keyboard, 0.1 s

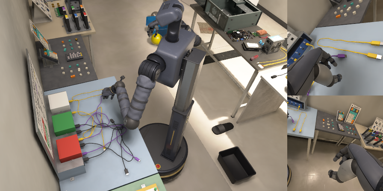R 128 1128 1697, -1 98 -20, -100 0 7, 16, tips 15 25 125, 15 69 126, 7 43 74, -10 40 66, -22 39 60. L -190 1375 1224, 3 100 9, 95 1 -31, 14, tips 15 -26 125, 15 -67 125, 6 -44 74, -10 -40 66, -21 -39 60. Base. Camera 1423, 4 74 67, 100 -5 0

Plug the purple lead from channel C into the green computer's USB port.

R> x1 L> f1 e7 x1
